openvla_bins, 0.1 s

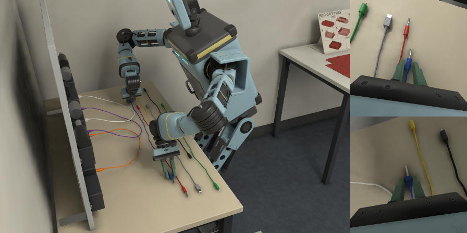R -264 -97 2035, -18 41 89, 94 -19 28, 22. L -20 247 1474, 22 97 -2, -94 21 -28, 22. Base. Camera 1007, -3 -85 -53

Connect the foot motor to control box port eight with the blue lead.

128 128 128 128 128 128 6 128 128 128 128 128 128 1 128 128 128
